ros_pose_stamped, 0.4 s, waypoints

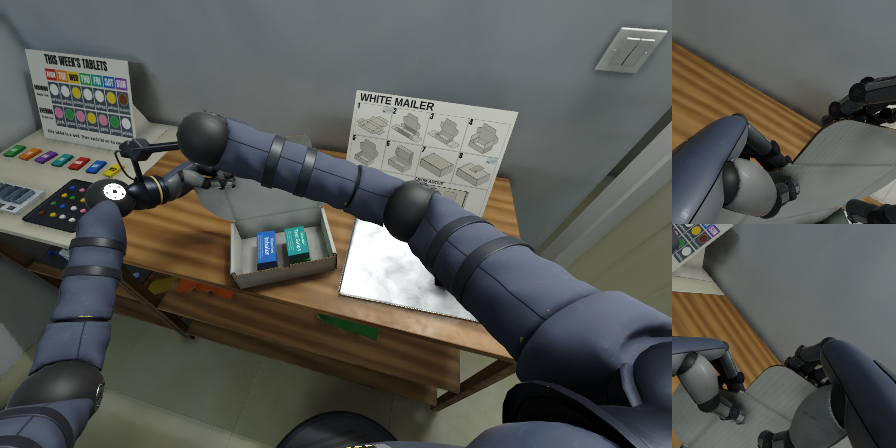R 653 80 259, 31 -1 -95, 95 -2 31, 60, tips 15 10 124, 21 84 126, 4 84 125, -12 85 122, -28 87 109. L 670 99 193, -6 -91 -42, -100 3 9, 0, tips 15 -37 124, 21 -51 126, 4 -52 125, -13 -51 122, -28 -52 109. Base. Head -14 50. Camera 125 -19 635, 62 -16 -77, -24 -97 0
right_pose: {position: {x: 0.6528, y: 0.0802, z: 0.2594}, orientation: {x: 0.707, y: 0.690, z: 0.109, w: 0.112}}
right_gripper: {position: 0.0596}
right_thumb: {thumb_x: 0.0148, thumb_y: 0.0096, thumb_z: 0.1245}
right_index: {index_x: 0.0208, index_y: 0.0840, index_z: 0.1257}
right_middle: {middle_x: 0.0041, middle_y: 0.0843, middle_z: 0.1253}
right_ring: {ring_x: -0.0121, ring_y: 0.0845, ring_z: 0.1215}
right_little: {little_x: -0.0276, little_y: 0.0867, little_z: 0.1090}
left_pose: {position: {x: 0.6695, y: 0.0995, z: 0.1930}, orientation: {x: 0.605, y: -0.587, z: 0.349, w: 0.410}}
left_gripper: {position: 0.0000}
left_thumb: {thumb_x: 0.0154, thumb_y: -0.0371, thumb_z: 0.1241}
left_index: {index_x: 0.0208, index_y: -0.0509, index_z: 0.1257}
left_middle: {middle_x: 0.0038, middle_y: -0.0524, middle_z: 0.1245}
left_ring: {ring_x: -0.0126, ring_y: -0.0510, ring_z: 0.1222}
left_little: {little_x: -0.0280, little_y: -0.0517, little_z: 0.1094}
base: {forward: 0.0000, left: 0.0000, turn_left: 0.000}
head: {pan: -0.246, tilt: 0.873}

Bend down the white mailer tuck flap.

right_pose: {position: {x: 0.6268, y: 0.0809, z: 0.2560}, orientation: {x: 0.702, y: 0.686, z: 0.134, w: 0.139}}
right_gripper: {position: 0.0597}
right_thumb: {thumb_x: 0.0150, thumb_y: 0.0090, thumb_z: 0.1245}
right_index: {index_x: 0.0208, index_y: 0.0839, index_z: 0.1257}
right_middle: {middle_x: 0.0041, middle_y: 0.0848, middle_z: 0.1254}
right_ring: {ring_x: -0.0121, ring_y: 0.0847, ring_z: 0.1215}
right_little: {little_x: -0.0277, little_y: 0.0865, little_z: 0.1090}
left_pose: {position: {x: 0.6694, y: 0.0995, z: 0.1930}, orientation: {x: 0.605, y: -0.587, z: 0.349, w: 0.410}}
left_thumb: {thumb_x: 0.0184, thumb_y: -0.0657, thumb_z: 0.1113}
left_index: {index_x: 0.0190, index_y: -0.0354, index_z: 0.1189}
left_middle: {middle_x: 0.0048, middle_y: -0.0483, middle_z: 0.1221}
left_ring: {ring_x: -0.0117, ring_y: -0.0457, ring_z: 0.1195}
left_little: {little_x: -0.0277, little_y: -0.0494, little_z: 0.1093}
